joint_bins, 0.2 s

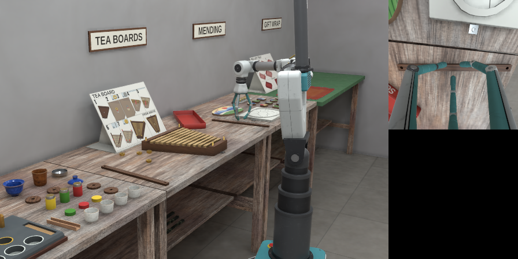R joints 59 90 -60 68 -88 84 13, 420 -697 37, 0 0 -100, -82 57 0, 40, tips 0 -26 200, 23 13 200, -23 13 200. Torso joints 285. Base. Camera -212 1920 687, 32 -91 -26, -94 -33 1

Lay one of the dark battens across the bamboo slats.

125 128 126 128 130 124 128 58 128 128 128 128 128 128 128 128 128 128 128 128 128
